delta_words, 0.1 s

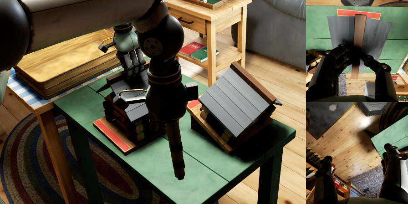R -16 519 601, 0 100 0, -16 0 99, 126, tips 0 -75 145, 23 74 147, 0 74 147, -23 74 147. L -142 652 1138, 0 100 0, -59 0 81, 14, tips 0 16 144, 23 -16 146, 0 -16 146, -23 -16 146. Base. Camera 1680, -6 57 82, 99 10 0

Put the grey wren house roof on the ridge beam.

R right 0 L left 2 down 4 tipnear 1 ccw 1 tipright 1 close 14t500482492i500510496m500512496r500511496 B500500500
